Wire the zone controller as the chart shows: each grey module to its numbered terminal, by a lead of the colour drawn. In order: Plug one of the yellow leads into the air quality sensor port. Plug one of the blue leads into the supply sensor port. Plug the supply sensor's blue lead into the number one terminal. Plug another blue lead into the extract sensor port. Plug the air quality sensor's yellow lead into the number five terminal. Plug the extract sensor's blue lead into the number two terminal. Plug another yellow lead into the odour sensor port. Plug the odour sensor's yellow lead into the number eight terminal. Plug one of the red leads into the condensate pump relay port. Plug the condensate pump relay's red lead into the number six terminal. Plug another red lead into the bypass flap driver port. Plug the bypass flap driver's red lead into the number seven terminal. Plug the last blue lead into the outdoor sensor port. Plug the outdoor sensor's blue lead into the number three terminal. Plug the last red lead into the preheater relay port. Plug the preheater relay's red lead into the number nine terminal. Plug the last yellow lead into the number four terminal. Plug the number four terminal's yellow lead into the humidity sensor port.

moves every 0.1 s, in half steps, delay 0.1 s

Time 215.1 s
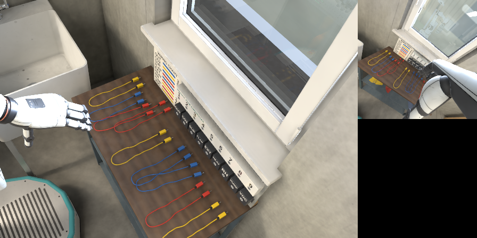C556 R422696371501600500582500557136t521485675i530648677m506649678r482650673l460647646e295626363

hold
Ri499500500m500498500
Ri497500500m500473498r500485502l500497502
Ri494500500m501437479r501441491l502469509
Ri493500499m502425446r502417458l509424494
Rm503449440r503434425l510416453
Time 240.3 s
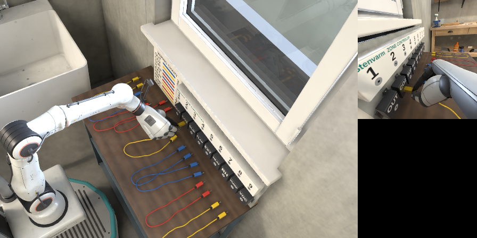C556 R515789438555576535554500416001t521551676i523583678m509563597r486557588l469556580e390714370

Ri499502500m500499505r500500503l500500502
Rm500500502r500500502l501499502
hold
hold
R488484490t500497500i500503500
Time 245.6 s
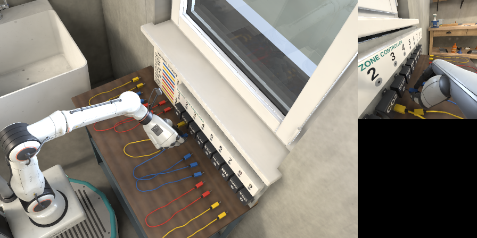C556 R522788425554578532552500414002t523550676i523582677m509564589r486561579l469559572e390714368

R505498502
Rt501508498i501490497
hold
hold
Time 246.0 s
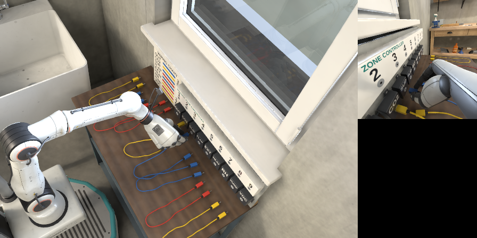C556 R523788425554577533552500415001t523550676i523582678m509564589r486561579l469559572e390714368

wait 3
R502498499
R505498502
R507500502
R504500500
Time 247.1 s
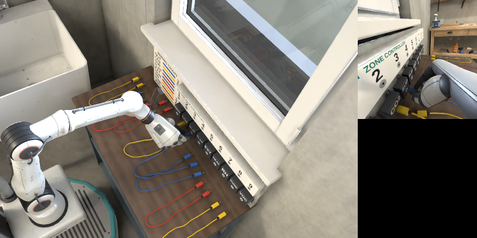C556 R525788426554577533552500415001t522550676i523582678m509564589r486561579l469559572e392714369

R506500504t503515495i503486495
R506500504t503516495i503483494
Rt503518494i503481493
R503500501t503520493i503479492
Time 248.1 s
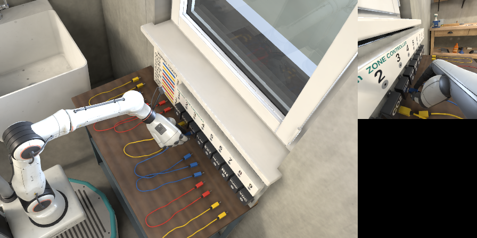C556 R526788427554577533552500415001t523551676i523582678m509564589r486561579l469559572e392715370

Rt500499500i500501500
Rt500499500
Rt500499500i500501500
Rt500498500i499502500
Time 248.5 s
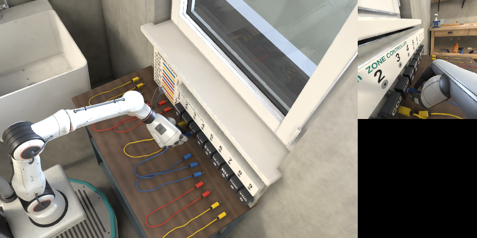C556 R526788427554577533552500415004t522549676i523584678m509564589r486561579l469559572e393715370

Rt500497500i499503500
hold
Rt500498500i500502500m500497504r500498505l501498505
Ri500502500m500499505l500498505
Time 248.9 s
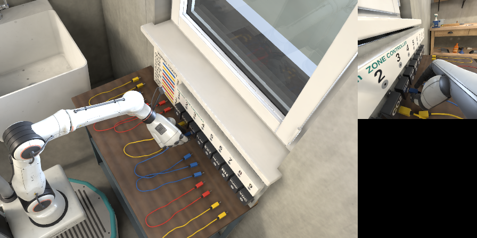C556 R526788427554577533552500415007t522546676i522587678m509563590r486560581l469558573e393715370

R497500499t499498500m500499511r500498509l501498508
R489502493502498499500m499501507r500498507
R483506489m499500504r500499507l501499506
R482506486501498497500m500500503r500500503
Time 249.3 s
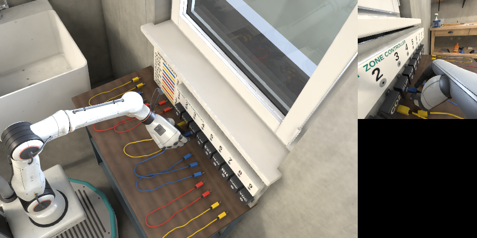C556 R523789426554577534553500415010t521545676i522589678m509562599r486557592l470556583e391714368

R482506487m500500503r500500503
R488504492m500500503l500500501
R495500498502500499500m500500503
Rm500500503
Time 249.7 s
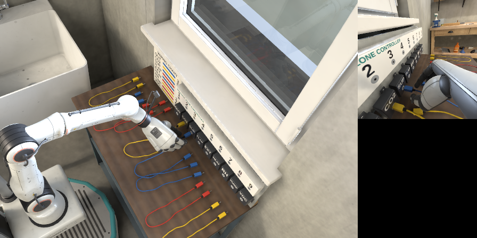C556 R521790424555576535554500416010t521544676i522589678m509562603r486557594l470556584e389714367

R499498498500500500500t500501500i500498500m500500503
Rt500504500i500496500
Ri500496500
Rt500503500i500495500
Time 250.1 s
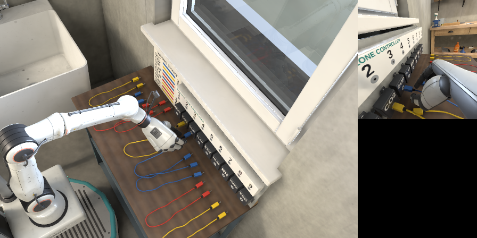C556 R521790424555576535554500416005t522548676i522585678m509562606r486557594l470556584e388714367

Rt500503500i501495500
Rt500503500i501495500
Rt500503500i501495500
Rt499503500i500495500
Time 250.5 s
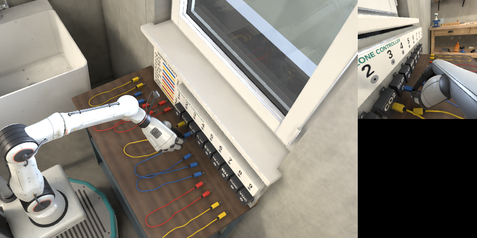C556 R521790424555576535554500416000t522551676i523579678m509562606r486557594l470556584e388714367

Rt499503500i500495500
R500498500t500503501i499500500
Rt501502500i501496499
Rt501507498i502490497m500500497r500500498l501500498
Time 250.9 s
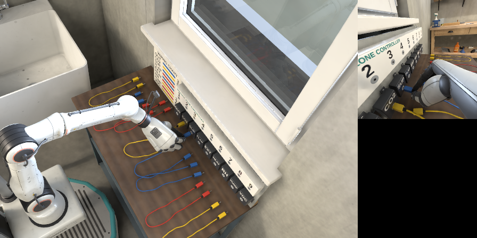C556 R521790424555576535554500416000t521553677i523577679m509562606r486557594l470556584e389714367

Rt501511496i502486496m500499495r500500496l501501496
Rt501512496i502486495r500500496
Rm500500495r500500496l501501496
R506496504m500500495r500500496l501501497
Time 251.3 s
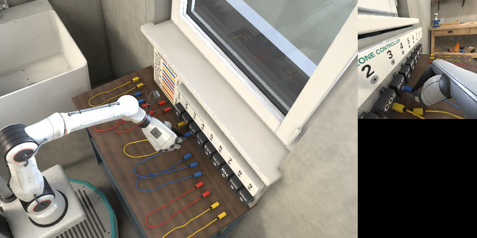C556 R521790424555576535554500416000t521553677i523576678m509561600r486557589l470557580e389714367

R512494508i502487496m500500496r500500496l500501497
R513494512m500500496r500501496l500500497
R514496514m500500496r500501496l500501497
R512498515m500500496r499501496l500501497
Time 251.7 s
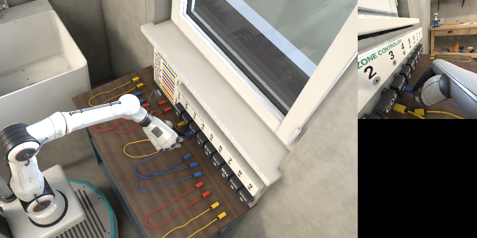C556 R523789425555576534553500415000t520554676i523576679m509562594r486558584l470558576e390714368

R506500511m500501496r499501497l500501497
R501496502
R496496495m500502498r500502498l500501498
hold
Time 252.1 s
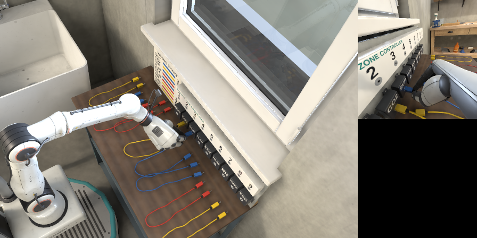C556 R523789425555576535553500415000t520554676i523576679m509563590r486559580l469559573e390714367

hold
R497496499
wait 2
Rt502510497i502488496m500500501r500501500l501499501
Rt501503499i501497498m500501504r500498503l501498505
Rt501495500i500507499m500498508r500497509l501497509
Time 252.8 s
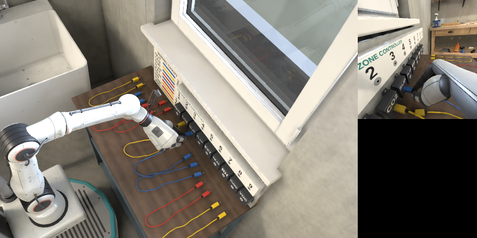C556 R523789425555576535554500416000t521554676i523576679m509564590r486560580l469559573e389714367

Rt500493500i498513501m500498512r500498507l501498507
Rt500493500i498510499r500499504l500499503
Ri499504499m500500507r500500503l500500502
Rt500499500i500500499l500500502
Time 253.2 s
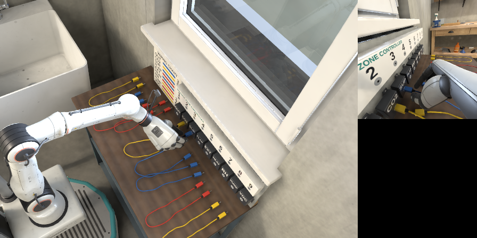C556 R522789425555576535554500416007t521547676i522587678m509562603r486557588l469556580e389714367

Rr500500503l500500502
Rr500500503l501500502
Rr500500503
Rl501499502
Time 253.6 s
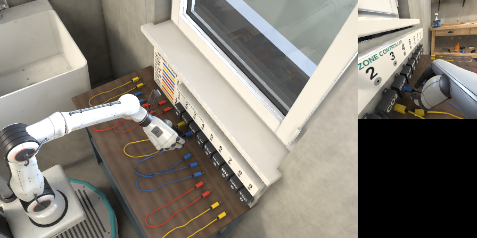C556 R523789425555576535554500416007t521546676i522587678m509562605r486557592l470556583e389714367

hold
hold
R488480490t500496500i499503500
R474464478i499504500
R474460460t500493500i499507500
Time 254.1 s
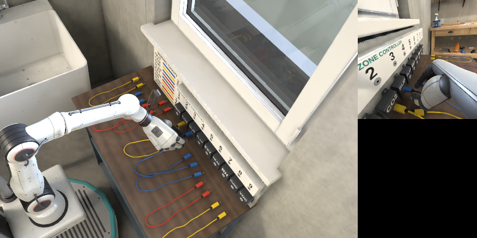C556 R520785423555576535554500416011t521543676i522589678m509562606r486557594l470555585e386713364

R481472445499502503500t501497500i500503500
R493484430t501494500i500507500
R502502425497502503500t500494500i500506500
R514534441497502503500
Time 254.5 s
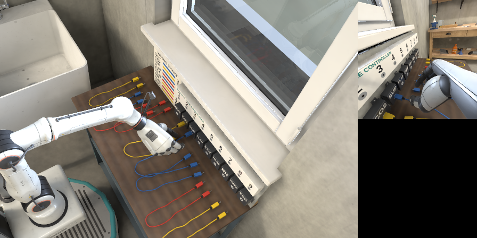C556 R518781411554577534553500415020t522538676i522595678m509562606r486557594l470555585e378712358

R520556463497502503500t500498500
R514544482
R504516494500502500500
hold
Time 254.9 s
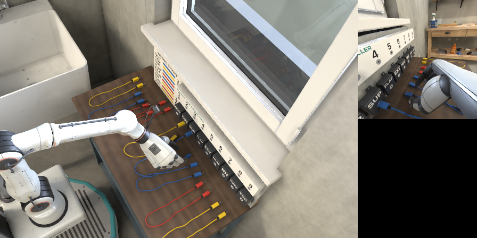C556 R521790404553578533553500415025t521534676i522598678m509562606r486557594l470555585e381713360

hold
hold
R513516501500494500500t500501500
R525532503500490500500t500506499i500495499m499499498r500500499l500500498
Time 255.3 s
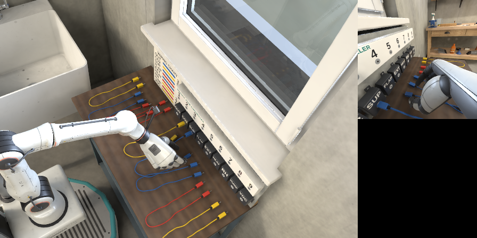C556 R521791404553578533554500416025t521534676i522598678m509562606r486557594l470555585e382713360

R527538503500488500500t500502500i500499500m499500500r499500500l500501500
R521532505500490500500t500503501i500497501l500500501
R514528503t500502501m500500501r500500501l500500501
R508524504499498498500t500504500i500496500
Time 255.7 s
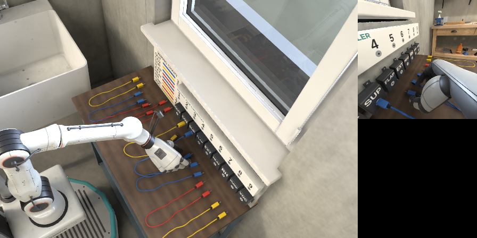C556 R526798405550579537559500419020t521538677i522596678m509562605r485557594l470555585e387713363

R504520505t500503499i500496499
R504518505t501510498i501490498m500500497r500500497l501500497
R503510501t501517496i502484496m500499495r500500496l501501496
Rt500520494i502481494r500500496
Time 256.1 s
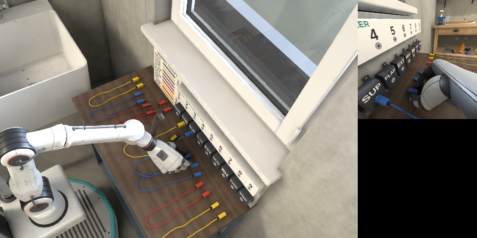C556 R527802406550578537560500420008t524545676i523587677m509562603r486557592l470556583e389713364

Rt499513496i501489496m500500495r500500496l501501496
Rt498504499i500496499m500500495r500500496
R499504498t498510497i501490497r500501496l501501497
Rt499513496i502487496m500500496r500501496l500501497
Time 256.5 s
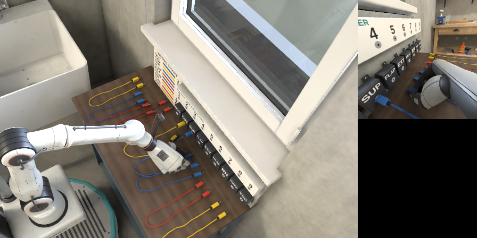C556 R527802406550578537560499420000t524551675i523582676m509561597r486557586l470557578e389713364

Rt499515495i502486495m500500496r500501496l500501497
Rt499516495i502485495m500500496r499501496l500501497
Rm500501496r499501497l500501497
hold
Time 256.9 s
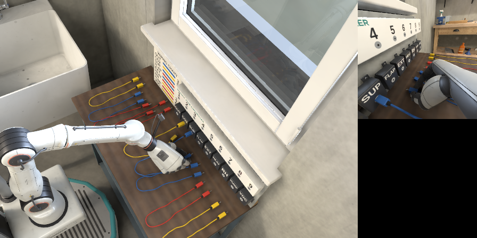C556 R527802406550578537560499420000t524551675i523582676m509562592r486558582l470558574e389713364

R499498498t499516495m500502498r500502498l500501498
R497466497
R492428495500502500500
R488408496t500514496i502486495m500500499r499501499
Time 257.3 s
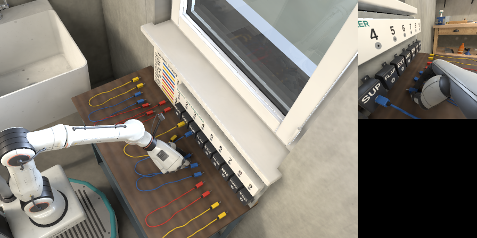C556 R527797406551578537559499419000t523552675i523582676m509564590r486560580l469560572e385713362

R486414503501502502500t500512497i502488496
R481426518501504502500t500514495i502486495
R473436536t501516494i503483494
R465448554500502500500
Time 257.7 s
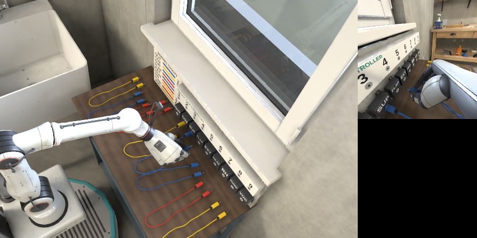C556 R523780408551578536557500418000t523552675i523582676m509564589r485561579l469560572e380713360

R459456567500504500500t501517495
R457464572
R457464572500502500500
R455462573500502500500
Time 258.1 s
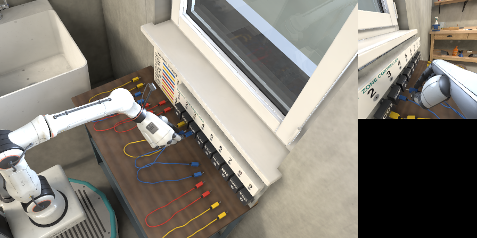C556 R515771422552578534555499416000t523552675i523582677m509564589r485561579l469560572e381713361

R455464573501502502500
R457464574501502502500
R458464571501502502500
R468470563501502502500
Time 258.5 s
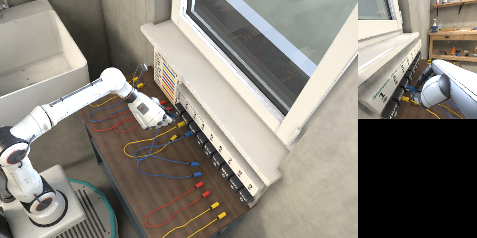C556 R505763438553578532553499415000t523552675i523582677m509564589r485561579l469560572e384713366

R482476554
R503488542502500499500
R519494527502500499500
R518498513
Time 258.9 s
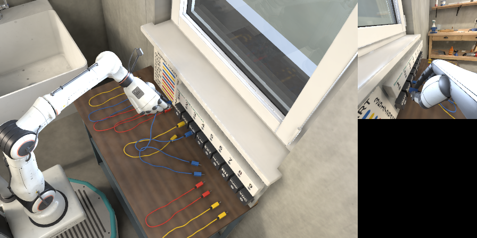C556 R503759449554578531551499414000t523552675i523582677m509564589r485561579l469560572e388714373

hold
R499498498t501513495i502485495
Rt500507498i501492498r500501499
Rt500504499i501494499
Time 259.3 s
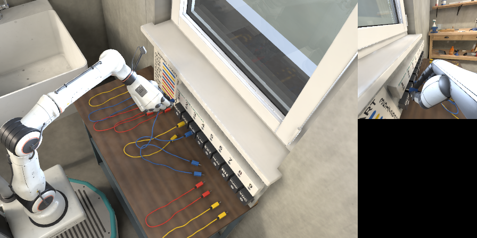C556 R505759450553578532551500414000t523552675i523583677m509564589r485561579l469560572e389715373

Ri501494498
Rt500507498i501492498
hold
hold
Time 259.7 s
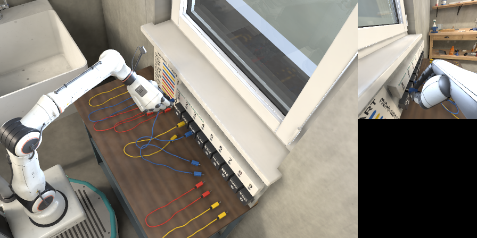C556 R505759450553578532552500414001t523551676i523583677m509564589r486561579l469560572e389715373

hold
hold
R502496499500502500500
R504496500500504500500
R508496504499506503500
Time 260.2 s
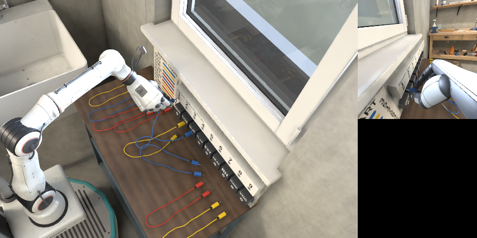C556 R505758450554578531551500414001t523551676i523583677m509563589r486561579l469560572e390715374

R507496502
R504496500500502500500
Rt501508498
hold
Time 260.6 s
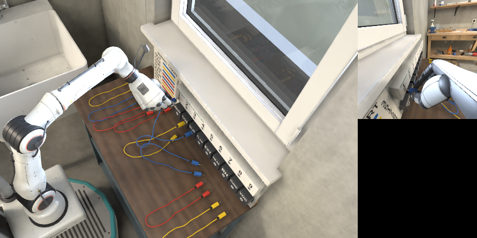C556 R507758450554579530548500412001t523551676i523583677m509563589r486561579l469560572e391715376

hold
hold
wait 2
R502500499
R505500502
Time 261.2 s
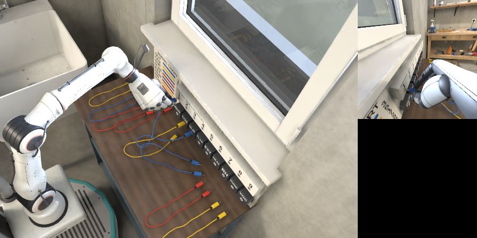C556 R507758451554579530548500412001t523551676i523583677m509563589r486561579l469560572e391715376

R505500502
R504498500
R503498501
R503498501
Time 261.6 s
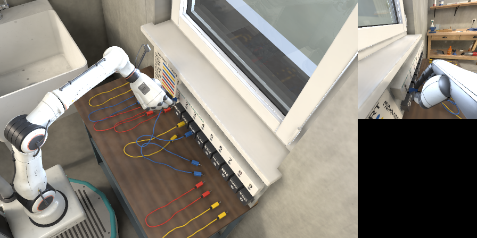C556 R508758451554579530548500412001t523551676i522583677m509563589r486561579l469560572e392716377

R504500500t502508498i501490497
R507500502t502510497i502488496
Rt502513496i502486495
R505500502t503515495i503484494
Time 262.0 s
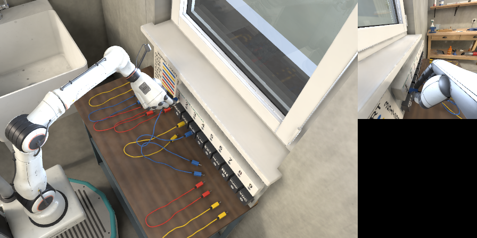C556 R509758452554579530548500412000t523551676i523582677m509563589r486561579l469560572e393716378

R505500502t503517495i503482494
Rt503519494i503481493
hold
Ri503480493
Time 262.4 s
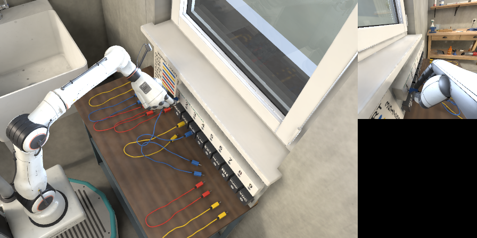C556 R509758452554579530548500412000t523552676i523582677m509563589r486561579l469560572e393716378

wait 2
R499500498t504515495i503484494
Rt503511497i502488496
R499500498t500504499i500496499
Rt499500500i500501500
Rt500499500i500501500
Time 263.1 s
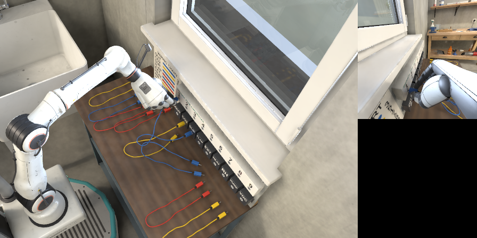C556 R509758452554579530548500413001t523551676i522583678m509563589r486561579l469560572e393716378

Rt500498500i500501500
Rt500498500i499502500
Rt500498500
hold
Rt500497500i500501500m500498507r500498506l501498505
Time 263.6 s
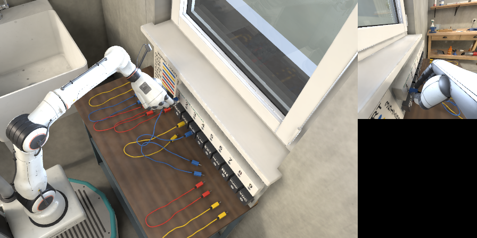C556 R509758452554579530548500412006t522548676i522586678m509564589r486561579l469560572e393716378

Rt499497500i500502500m500499506r500498505l500498504
R499498496m500499511r501497510l500497508
R493502492501498497500r500499506l500499505
R484506487503494497500m499501506r500500505l500501504
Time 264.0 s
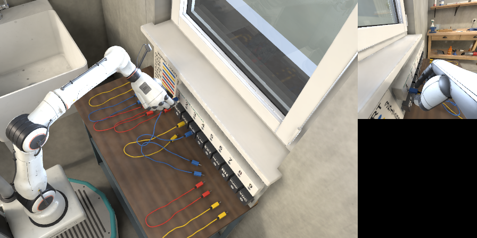C556 R508759451554578530549500413008t522545676i522588678m510561600r486558589l469556580e392716377

R481508484502492495500m499500503r500500503l501500502
R481506484502492495500m500500503r500500503l501500502
R488504490m500500503
Rt500499500r500499502l500499502
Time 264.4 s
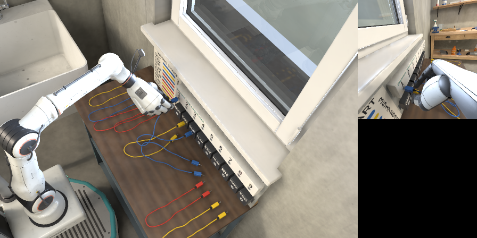C556 R505760449555576534553500415009t522545676i522588678m509562604r486558592l469557583e387714371

R499500498501500502500
Rt500501500i500498500l501499502
Rt500504500i500496500
Ri500496500
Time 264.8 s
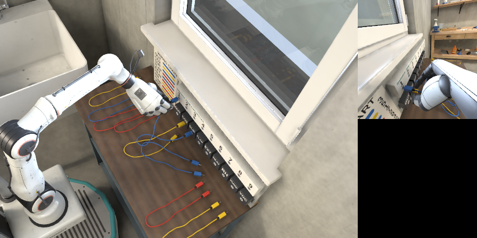C556 R505760449555576535553500415007t522546676i522587678m509562605r486557594l470555585e387714371

Rt499503500i500495500
Rt499503500i500496500
Rt500503500i501495500
Rt500503500i500495500
